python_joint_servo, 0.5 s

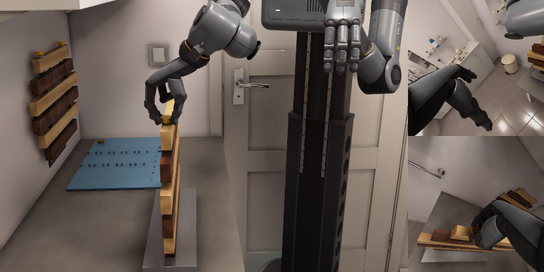R joints 72 -3 -44 27 17 -101 114, 701 -74 350, 0 0 -100, 20 -98 0, 17, tips 16 30 123, 25 62 124, 6 64 125, -14 43 57. L joints 20 8 -12 128 -10 -115 30, 509 216 464, 0 0 -100, -94 -33 0, 96, tips 17 13 122, 29 -106 123, 6 -107 125, -18 -107 121. Torso joints 898. Camera 1424 490 627, -79 -51 -33, -54 84 -2
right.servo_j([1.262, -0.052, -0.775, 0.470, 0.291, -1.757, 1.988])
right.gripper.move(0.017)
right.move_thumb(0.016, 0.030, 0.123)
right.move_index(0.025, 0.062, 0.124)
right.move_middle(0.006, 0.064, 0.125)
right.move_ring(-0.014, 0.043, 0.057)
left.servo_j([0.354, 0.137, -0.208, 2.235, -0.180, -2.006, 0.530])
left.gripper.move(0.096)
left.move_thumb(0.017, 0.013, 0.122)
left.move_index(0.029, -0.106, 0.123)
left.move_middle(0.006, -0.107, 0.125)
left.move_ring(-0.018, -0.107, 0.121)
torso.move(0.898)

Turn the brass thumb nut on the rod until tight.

right.servo_j([1.315, 0.060, -1.107, 0.586, 0.667, -1.770, 2.092])
right.gripper.move(0.002)
right.move_thumb(0.023, 0.054, 0.114)
right.move_index(0.024, 0.053, 0.121)
right.move_middle(0.006, 0.050, 0.119)
right.move_ring(-0.013, 0.043, 0.057)
left.servo_j([0.361, 0.137, -0.205, 2.237, -0.179, -2.014, 0.528])
torso.move(0.895)
